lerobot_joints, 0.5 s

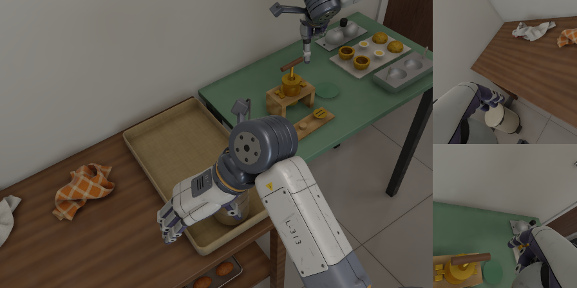R joints 22 122 -34 113 78 -83 112, 327 -624 279, 1 0 -100, -17 -99 0, 72, tips 15 -12 123, 15 105 123, 6 44 74, -10 40 66, -21 39 60. L joints 91 1 -61 71 46 -100 57, 639 -58 370, 0 0 -100, -100 0 0, 96, tips 15 12 123, 21 -106 124, 4 -106 125, -13 -107 122, -28 -104 102. Torso joints 723. Base. Camera 582 300 965, 3 -66 -75, -99 8 -10
{"right_j1.pos": 22.1, "right_j2.pos": 121.6, "right_j3.pos": -34.3, "right_j4.pos": 113.0, "right_j5.pos": 78.4, "right_j6.pos": -83.0, "right_j7.pos": 111.6, "right_grip.pos": 75, "right_thumb_x.pos": 15.5, "right_thumb_y.pos": -12.4, "right_thumb_z.pos": 122.9, "right_index_x.pos": 15.3, "right_index_y.pos": 105.4, "right_index_z.pos": 123.4, "right_middle_x.pos": 6.3, "right_middle_y.pos": 43.7, "right_middle_z.pos": 74.5, "right_ring_x.pos": -9.8, "right_ring_y.pos": 40.2, "right_ring_z.pos": 66.0, "right_little_x.pos": -21.5, "right_little_y.pos": 39.0, "right_little_z.pos": 60.0, "left_j1.pos": 91.0, "left_j2.pos": 1.2, "left_j3.pos": -61.0, "left_j4.pos": 71.3, "left_j5.pos": 46.4, "left_j6.pos": -100.0, "left_j7.pos": 56.6, "left_grip.pos": 100, "left_thumb_x.pos": 15.0, "left_thumb_y.pos": 12.0, "left_thumb_z.pos": 123.1, "left_index_x.pos": 21.1, "left_index_y.pos": -105.6, "left_index_z.pos": 124.2, "left_middle_x.pos": 4.0, "left_middle_y.pos": -106.2, "left_middle_z.pos": 125.3, "left_ring_x.pos": -12.6, "left_ring_y.pos": -106.9, "left_ring_z.pos": 121.5, "left_little_x.pos": -28.2, "left_little_y.pos": -104.4, "left_little_z.pos": 102.2, "t1.pos": 723.1, "forward.pos": 0.0, "left.pos": 0.0, "turn_left.pos": 0.0}

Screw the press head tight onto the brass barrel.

{"done": true}
